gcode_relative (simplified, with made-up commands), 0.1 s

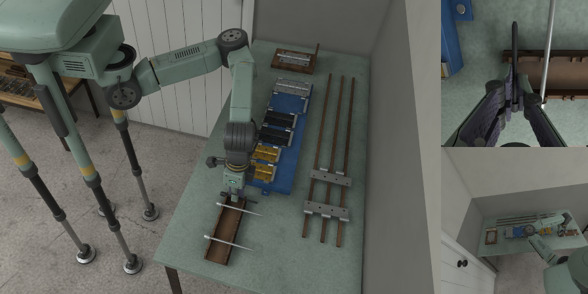R 609 -209 37, 0 0 -100, -15 -99 0, 5. Base. Camera 655 -766 869, -11 66 -75, 99 16 0

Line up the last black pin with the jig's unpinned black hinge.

G91 G1 X-0.1 Y-0.4 Z10.9 A0.0 B0.0 C0.0 S0.0
